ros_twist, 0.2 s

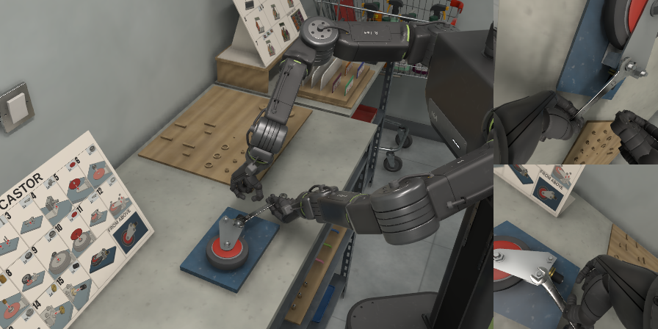R 575 -30 87, -20 25 -95, 70 -64 -31, 11, tips 14 23 91, 14 56 91, 5 36 62, -8 34 55, -18 33 50. L 516 -57 66, 49 -87 0, 0 0 100, 0, tips 14 -44 101, 19 -48 105, 5 -40 103, -9 -36 47, -18 -35 43. Base. Camera 709 925 938, -10 -79 -61, -99 13 0

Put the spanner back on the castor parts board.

right_twist: {linear: {x: 0.000, y: 0.000, z: 0.000}, angular: {x: 0.00, y: 0.00, z: 0.00}}
right_gripper: {position: 0.012}
right_thumb: {thumb_x: 0.000, thumb_y: 0.000, thumb_z: 0.000}
right_index: {index_x: 0.000, index_y: 0.000, index_z: 0.000}
right_middle: {middle_x: 0.000, middle_y: 0.000, middle_z: 0.000}
right_ring: {ring_x: 0.000, ring_y: 0.000, ring_z: 0.000}
right_little: {little_x: 0.000, little_y: 0.000, little_z: 0.000}
left_twist: {linear: {x: 0.000, y: 0.000, z: 0.000}, angular: {x: 0.00, y: 0.00, z: 0.00}}
left_gripper: {position: 0.000}
left_thumb: {thumb_x: 0.000, thumb_y: 0.000, thumb_z: 0.000}
left_index: {index_x: 0.000, index_y: 0.000, index_z: 0.000}
left_middle: {middle_x: 0.000, middle_y: 0.000, middle_z: 0.000}
left_ring: {ring_x: 0.000, ring_y: 0.000, ring_z: 0.000}
left_little: {little_x: 0.000, little_y: 0.000, little_z: 0.000}
cmd_vel: {linear: {x: 0.000, y: 0.000}, angular: {z: 0.00}}
